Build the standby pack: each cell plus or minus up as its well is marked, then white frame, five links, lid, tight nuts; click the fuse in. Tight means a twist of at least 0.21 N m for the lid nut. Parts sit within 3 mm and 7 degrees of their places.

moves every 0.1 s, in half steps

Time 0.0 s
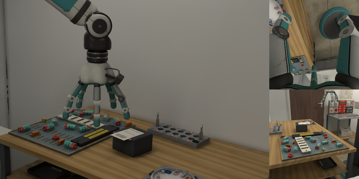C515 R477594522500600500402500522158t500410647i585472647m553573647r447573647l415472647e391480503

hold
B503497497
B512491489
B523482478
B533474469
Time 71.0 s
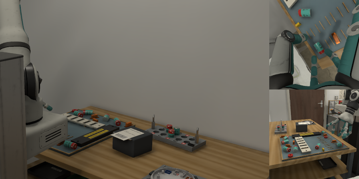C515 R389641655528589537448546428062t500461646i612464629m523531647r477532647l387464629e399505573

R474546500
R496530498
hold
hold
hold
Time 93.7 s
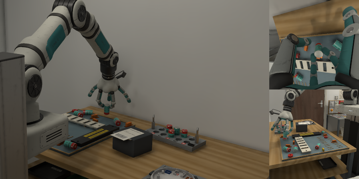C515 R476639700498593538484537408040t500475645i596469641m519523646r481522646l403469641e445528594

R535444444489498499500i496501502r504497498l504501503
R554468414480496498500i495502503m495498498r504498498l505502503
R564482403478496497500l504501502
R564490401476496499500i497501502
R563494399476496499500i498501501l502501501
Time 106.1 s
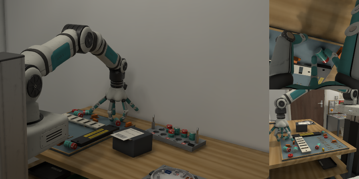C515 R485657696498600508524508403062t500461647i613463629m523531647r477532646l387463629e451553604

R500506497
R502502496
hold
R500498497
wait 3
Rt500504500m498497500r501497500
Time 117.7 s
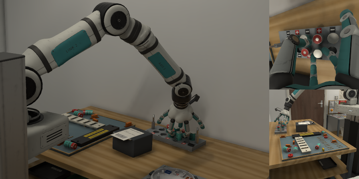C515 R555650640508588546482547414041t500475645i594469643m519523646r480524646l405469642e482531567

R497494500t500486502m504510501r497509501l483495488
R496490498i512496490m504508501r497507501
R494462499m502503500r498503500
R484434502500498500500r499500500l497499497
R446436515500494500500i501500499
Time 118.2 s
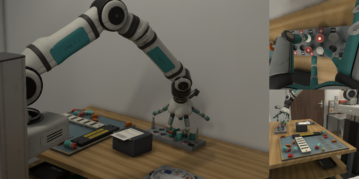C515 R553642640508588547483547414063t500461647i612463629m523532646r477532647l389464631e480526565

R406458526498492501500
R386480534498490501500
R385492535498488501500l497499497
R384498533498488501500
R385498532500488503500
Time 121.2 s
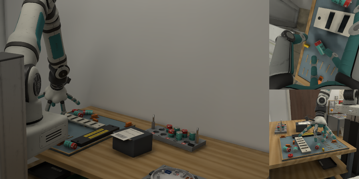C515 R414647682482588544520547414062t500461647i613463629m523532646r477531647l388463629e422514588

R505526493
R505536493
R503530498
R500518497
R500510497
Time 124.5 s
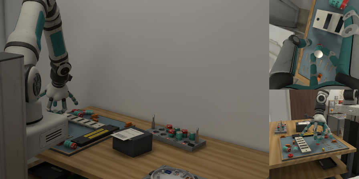C515 R416643681482588544520547414038t500478645i598469641m519523646r481522646l403468641e423512586

R502474499
R502486499
hold
hold
hold
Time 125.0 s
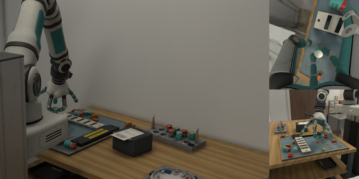C515 R416641681482588544520547414038t500478645i596468642m519523646r481522646l403469641e423510584

hold
R502462496t500502499i499501500m495498498r505498498l502501501
R505428493499500498500i497501501m495497498r505497498l504501502
R522412483495494494500i496502502l505502503
R546418468488488489500i496501502l505501503
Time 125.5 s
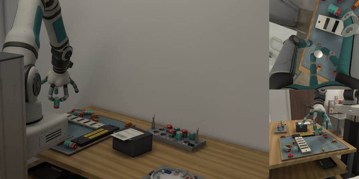C515 R420626679483590541524544414035t500479644i593470643m519522646r481520646l407470643e423505577

R574438454480484485500i496501502l504501502
R590462446475480481500i497501502
R596478441474476480500l502501501
R600484439472474481500
R602486442472474484500
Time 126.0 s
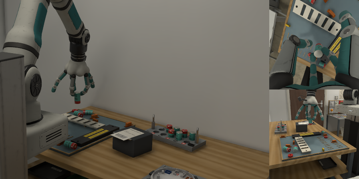C515 R445618664493598517548519414035t500479644i590471645m519521646r481520646l411471645e429500570

R603490446474476487500i499500500
R607494458480476491500
R613500472486476496500
R615506488493478501500
R616508502498480504500
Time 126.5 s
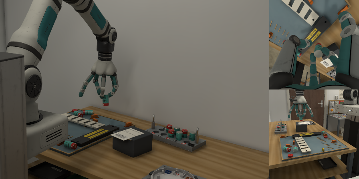C515 R475618656495600503566506425035t500479644i589471645m519521646r481520646l411471645e439504572

R616510511502480506500
R615512513506482508500
R615512516509482508500
R616512518509482508500
R613512517508482507500
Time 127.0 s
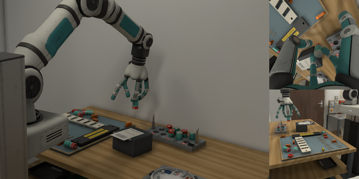C515 R506622661486599507577516438035t500479644i589471645m519521646r481520646l411471645e458519580

R610512517508484507500
R598516514508486507500
R586522511508488507500
R573536511508488504500
R555562508507492502500
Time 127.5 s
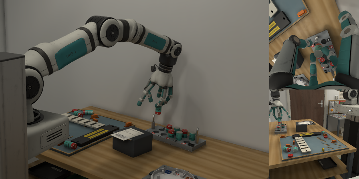C515 R530630666479597511583524450035t500479644i589471645m519521646r481520646l411471645e475543585

R535580503503496500500
R516572500
R503548500
R497520500502500499500
hold
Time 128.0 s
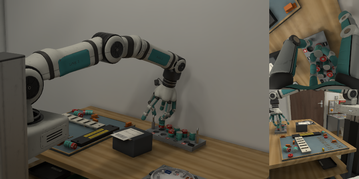C515 R534644666478597512584525452035t500479644i589471645m519521646r481520646l411471645e479557587

hold
hold
hold
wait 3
R496504498499500496500
R495512497498500491500
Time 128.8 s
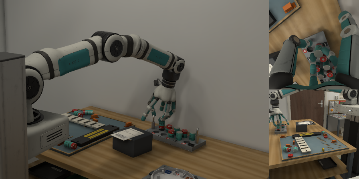C515 R533645666480597511584523451035t500479644i589471645m519521646r481520646l411471645e478556587

R496510495
R499504496
R501504494
R501506494
R500508497
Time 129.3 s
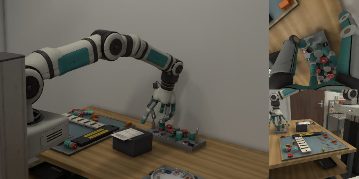C515 R534647665482598511585521451035t500479644i589471645m519521646r481520646l411471645e478555588

R499512498499500498500
R497514500
R497514500
hold
R499502496
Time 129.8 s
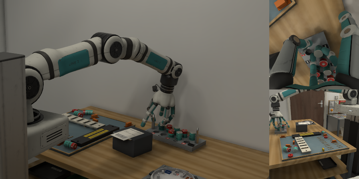C515 R534651666483598510585520451035t500480644i589471645m519521646r481520646l411471645e478558588

R499500496
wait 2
Rt500499500i501500500m496499499r504499499l499500499
R498502497t500493502i509497495m498503500r502503500l491497495
R498500497t500486502i516495491m502508500r498509500l487496492
R498498497t500483503i518495489m504510501r496511501l482494489
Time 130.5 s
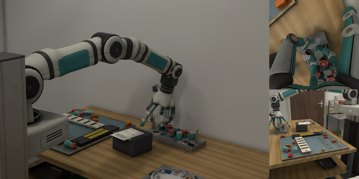C515 R533651666482598510585520451046t500470646i600467639m520525646r480524646l402468640e478558588

Rt500486502i515495489m504509501r496511501l486495490
R499490498t500493501i509497492m503506501l490497492
R499460498t500498500m501502500r499502500l495498495
R494432499i504499496
R462424507498502497500i502499498
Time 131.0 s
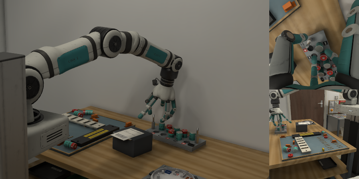C515 R532641666483598510585520451062t500461647i609465633m523532647r477532647l391464633e477553587

R426434516495506494500l498499498
R401452523494508492500l498499498
R392472524493510491500i504499496
R389486527493510491500l496499496
R386488527493508491500
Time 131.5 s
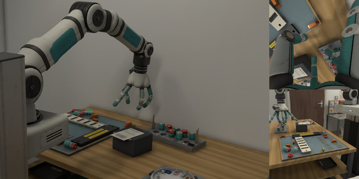C515 R504633673492600505582510443062t500461647i609465633m523532646r477532647l391464633e461532589

R387488528494508492500
R390490531495510494500
R393494536499510498500
R397496544502510503500
R403500554506510511500
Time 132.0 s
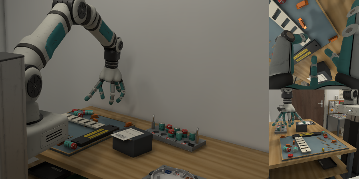C515 R475631684495600504576507436062t500461647i609465633m523532646r477532647l391464633e446527593

R406504562508510517500
R413508567511510520500
R417510569513510523500
R417510569514510524500
R418514567513510523500
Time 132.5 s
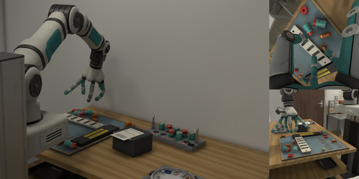C515 R450634703477596515566527430062t500461647i609465633m523532646r477532647l391465633e440536601

R426532561512508521500
R440550550509506518500
R468558528506504511500
R492552506504502505500
R503528498
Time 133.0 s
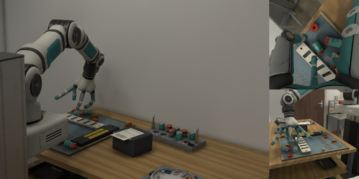C515 R439647713467592520560537429062t500461647i609465633m523532646r477532647l391465633e438549607

R502508496
hold
hold
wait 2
R505496496
hold
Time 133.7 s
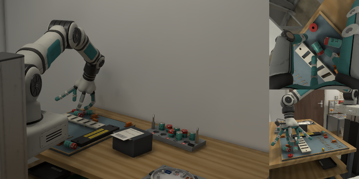C515 R439647712467592521560537429062t500461647i609465633m523532646r477532647l391465633e438550607

hold
hold
R502514496
R502528493
R502528493
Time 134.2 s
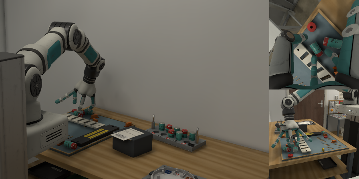C515 R439652712467592521560537429062t500461647i609465633m523532646r477532647l391465633e438552608

R502518496
R500512497
R500508497
R500508497
R500506497
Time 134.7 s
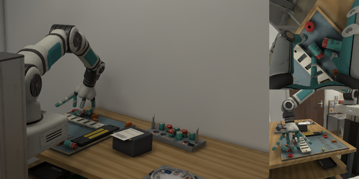C515 R439655712467592521560537429062t500461647i609465633m523532646r477531647l391465633e439554608

R500504497
R500502497
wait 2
R502498496
hold
Rt500502500m499499500r501499500l496499496
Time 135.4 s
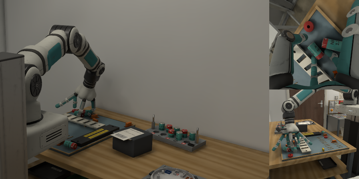C515 R439656712467592521560537429062t500461647i609465633m523532646r477531647l391465633e439555609

R500498497t500506500m497496500r503496500
R500500497t500509500m495493500r505493500
R500502497t500511500m494491500r507491500
R500502497t500506500m494492500r506492500
Rt500505500m496496500r500502500
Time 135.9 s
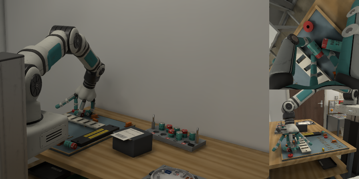C515 R439657712467592521560537429042t500472647i609465633m519523647r481523647l391465633e439555609

R500500497t500501499r501501499
Rt500504498i503499497m496498498r505497498l497499497
R500498497t500504498i500500499m496498498r506495498l500500499
Ri498501502l502501502
Ri498501502l503501502
